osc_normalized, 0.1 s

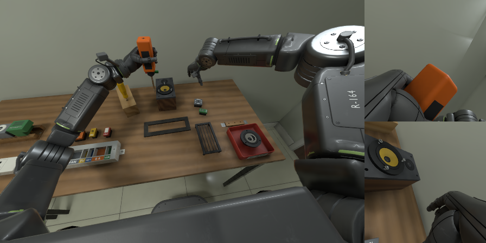R 658 -161 154, 13 -24 -96, 87 49 0, 55, tips 13 -6 105, 12 87 104, 5 37 62, -8 34 55, -18 33 49. L 594 13 318, -20 -98 6, -96 18 -21, 26, tips 20 -3 104, 17 -44 99, 4 -38 92, -9 -37 91, -24 -43 90. Base. Camera 129 -11 522, 59 -9 -80, -15 -99 0

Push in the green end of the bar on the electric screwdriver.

[0.000, 0.000, 0.000, 0.000, 0.000, 0.000, -0.49, 0.000, 0.000, 0.000, 0.000, 0.000, 0.000, 0.000, 0.000, 0.000, 0.000, 0.000, 0.000, 0.000, 0.000, 0.000, 0.000, 0.000, 0.000, 0.000, 0.000, 0.000, 0.74, 0.000, 0.000, 0.000, 0.000, 0.000, 0.000, 0.000, 0.000, 0.000, 0.000, 0.000, 0.000, 0.000, 0.000, 0.000, 0.000, 0.000, 0.000]
